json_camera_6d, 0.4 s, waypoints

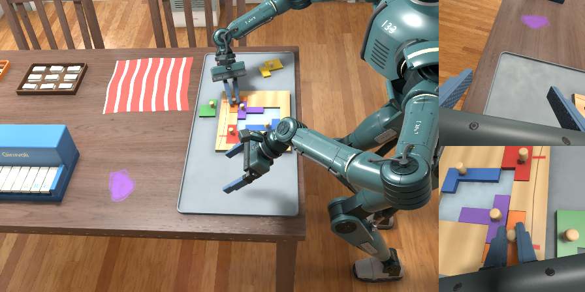R 49 -154 1545, 21 97 10, -97 22 -9, 14. L 26 64 1196, -69 46 55, 6 -73 68, 110. Base. Camera 1073, -8 -67 -74
{"right": {"position": [0.049, -0.154, 1.545], "rotation": [0.110, 0.083, -0.990, -0.972, 0.216, -0.090], "gripper": 0.014}, "left": {"position": [0.026, 0.064, 1.196], "rotation": [-0.720, -0.506, -0.475, 0.060, -0.728, 0.683], "gripper": 0.110}, "base": [0.000, 0.000, 0.000]}

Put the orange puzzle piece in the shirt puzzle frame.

{"right": {"position": [0.049, -0.154, 1.545], "rotation": [0.107, 0.080, -0.991, -0.972, 0.218, -0.087], "gripper": 0.024}, "left": {"position": [0.026, 0.064, 1.195], "rotation": [-0.721, -0.513, -0.466, 0.074, -0.726, 0.684], "gripper": 0.110}, "base": [0.000, 0.000, 0.000]}
